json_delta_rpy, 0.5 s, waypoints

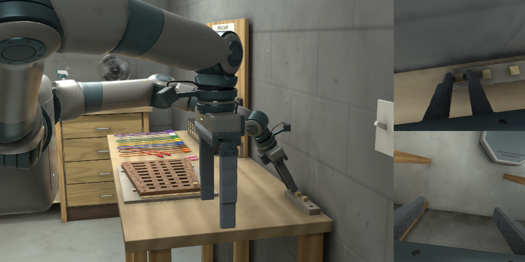R 429 -423 263, 0 0 -100, 0 100 0, 128. L 874 302 40, 50 0 -87, 0 -100 0, 26. Base. Camera 235 -1193 550, 20 96 -19, 98 -21 -1

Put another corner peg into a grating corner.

{"right": {"position": {"x": -0.1, "y": 0.1, "z": 0.0}, "rotation": {"roll": 0.0, "pitch": -0.1, "yaw": 0.0}}, "left": {"position": {"x": 0.0, "y": 0.2, "z": 13.6}, "rotation": {"roll": 0.0, "pitch": 0.1, "yaw": 0.0}, "grip": 0.00}, "base": {"forward": 0.0, "left": 0.2, "turn_left": 0.0}}
